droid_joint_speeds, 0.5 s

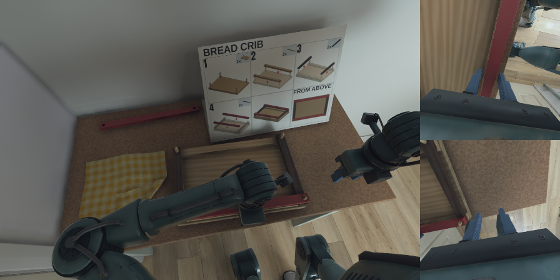R joints 92 40 -89 130 -87 91 -87, 321 -110 114, 0 0 -100, -6 -100 0, 38. L joints 73 49 -81 135 80 -96 -9, 307 154 61, 0 0 -100, -100 6 0, 36. Torso joints 310. Base. Camera 208 243 639, 48 -7 -88, -19 -98 -3

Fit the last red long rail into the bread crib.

[0.00, 0.00, 0.00, 0.00, 0.00, 0.00, 0.00, 0.65, 0.15, 0.11, 0.16, -0.16, 0.24, -0.10, -0.20, 0.68, 0.000, 0.000, 0.000, 0.000]
